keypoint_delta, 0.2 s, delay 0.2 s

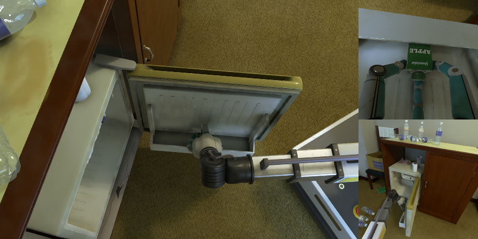R 109 1204 391, -3 73 68, -89 -33 32, 33, tips 0 -32 146, 26 18 146, -9 5 140. Camera 1522, 2 94 34, 100 -2 0

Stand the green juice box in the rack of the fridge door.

R500503500487494505513504495t500518494i485481491m500500500
